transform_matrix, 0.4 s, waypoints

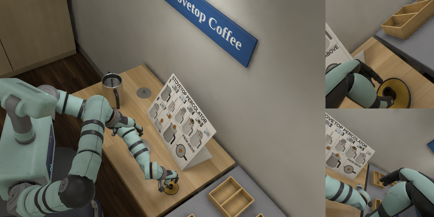R 405 -12 437, 0 0 -100, 100 0 0, 81, tips 13 -10 103, 18 89 104, 3 90 105. L 610 -52 35, 8 -15 -98, -89 -45 -1, 19, tips 13 -17 104, 13 -61 105, 5 -37 63. Base. Camera 389 -668 1390, 14 62 -77, 99 -13 7
right matrix: 0.000 1.000 -0.003 0.405 1.000 0.000 0.001 -0.012 0.001 -0.003 -1.000 0.437; gripper: 0.081; thumb: 0.013 -0.010 0.103; index: 0.018 0.089 0.104; middle: 0.003 0.090 0.105
left matrix: 0.446 -0.891 0.084 0.610 -0.878 -0.453 -0.152 -0.052 0.174 -0.006 -0.985 0.035; gripper: 0.019; thumb: 0.013 -0.017 0.104; index: 0.013 -0.061 0.105; middle: 0.005 -0.037 0.063
base: 0.000 0.000 0.000

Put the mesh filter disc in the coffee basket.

right matrix: -0.001 1.000 -0.002 0.405 1.000 0.001 -0.001 -0.012 -0.001 -0.002 -1.000 0.436
left matrix: 0.457 -0.886 0.083 0.609 -0.873 -0.464 -0.152 -0.051 0.173 -0.003 -0.985 0.018; index: 0.012 -0.061 0.105
base: 0.000 0.000 -0.001
